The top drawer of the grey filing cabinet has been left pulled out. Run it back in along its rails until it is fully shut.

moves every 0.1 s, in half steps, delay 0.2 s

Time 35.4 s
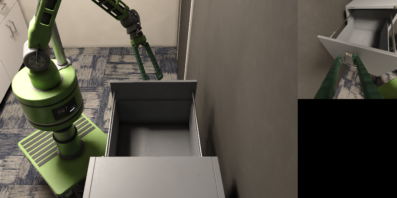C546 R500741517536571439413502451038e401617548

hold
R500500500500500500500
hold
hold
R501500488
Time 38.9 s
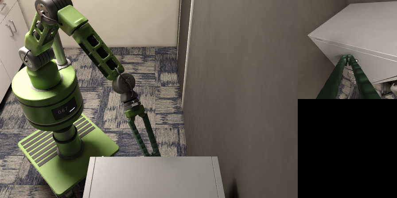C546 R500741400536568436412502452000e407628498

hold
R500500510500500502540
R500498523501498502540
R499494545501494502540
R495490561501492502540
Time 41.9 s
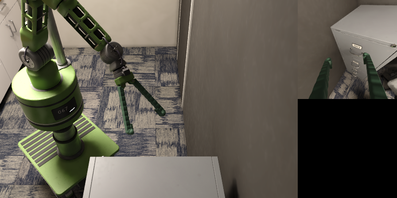C546 R493728436544569442420500440140e388612518

done
